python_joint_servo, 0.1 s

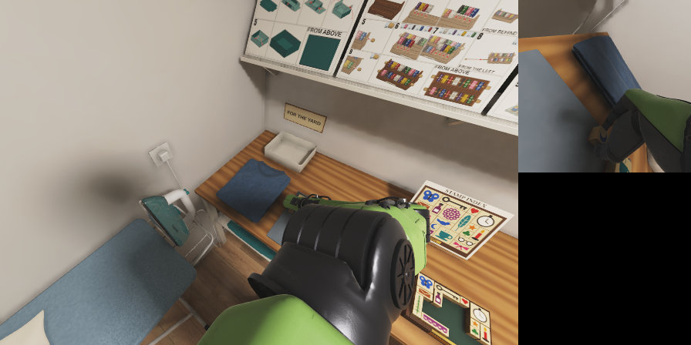R joints -38 49 83 -12 31, 260 -523 34, 2 -37 -93, 100 8 -1, 11, tips 15 28 124, 15 66 126, 6 43 74, -10 40 66. Torso joints 855. Base. Head -52 49. Camera 98 -62 828, 41 -52 -75, -78 -62 0
arm.servo_j([-0.658, 0.858, 1.453, -0.214, 0.535])
arm.gripper.move(0.011)
arm.move_thumb(0.015, 0.028, 0.124)
arm.move_index(0.015, 0.066, 0.126)
arm.move_middle(0.006, 0.043, 0.074)
arm.move_ring(-0.010, 0.040, 0.066)
torso.move(0.855)
base.move(0.000, 0.000, 0.000)
head.move(-0.901, 0.851)

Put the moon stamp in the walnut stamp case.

arm.servo_j([-0.661, 0.860, 1.456, -0.215, 0.538])
arm.gripper.move(0.009)
arm.move_thumb(0.015, 0.030, 0.124)
arm.move_index(0.015, 0.064, 0.125)
arm.move_middle(0.006, 0.043, 0.073)
arm.move_ring(-0.010, 0.040, 0.064)
head.move(-0.898, 0.851)
